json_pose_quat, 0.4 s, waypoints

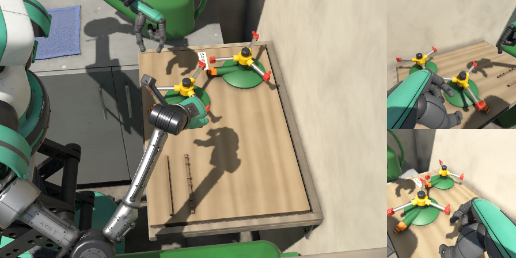R 460 17 169, -23 36 -90, 84 54 0, 28, tips 15 17 125, 15 77 126, 6 43 74, -10 41 66, -21 39 59. L 383 273 171, -7 -57 -82, -99 13 -1, 17, tips 15 -24 124, 15 -70 126, 6 -43 74, -10 -40 66, -22 -39 60. Base. Camera 436 -788 1191, 4 60 -80, 100 -6 1
{"right": {"position": [0.460, 0.017, 0.169], "rotation": [0.195, -0.468, -0.855, -0.106], "gripper": 0.028, "thumb": [0.015, 0.017, 0.125], "index": [0.015, 0.077, 0.126], "middle": [0.006, 0.043, 0.074], "ring": [-0.010, 0.041, 0.066], "little": [-0.021, 0.039, 0.059]}, "left": {"position": [0.383, 0.273, 0.171], "rotation": [0.225, 0.628, -0.717, 0.202], "gripper": 0.017, "thumb": [0.015, -0.024, 0.124], "index": [0.015, -0.070, 0.126], "middle": [0.006, -0.043, 0.074], "ring": [-0.010, -0.040, 0.066], "little": [-0.022, -0.039, 0.060]}, "base": [0.000, 0.000, 0.000]}

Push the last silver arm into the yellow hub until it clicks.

{"done": true}
